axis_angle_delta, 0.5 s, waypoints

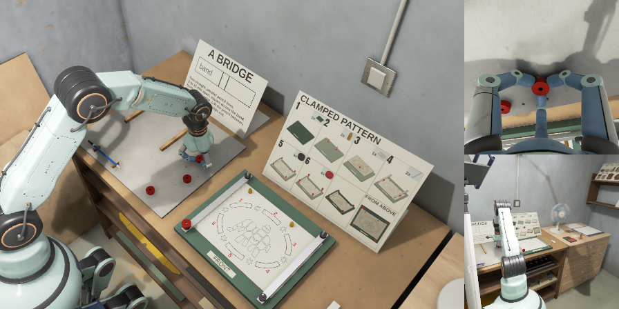R 513 -73 10, 1 0 -100, 72 -70 1, 22, tips 0 -20 132, 16 9 132, -16 9 132. Base. Camera -45 -781 1147, 44 45 -78, 72 -70 1

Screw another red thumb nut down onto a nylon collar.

position: 0.0 0.0 1.2; rotation: 0.00 0.00 1.00 9.0; gripper: 0.8; thumb: 0.0 0.3 -0.2; index: -0.5 -0.2 -0.3; middle: 0.6 -0.2 -0.3
base: 0.0 0.0 0.0
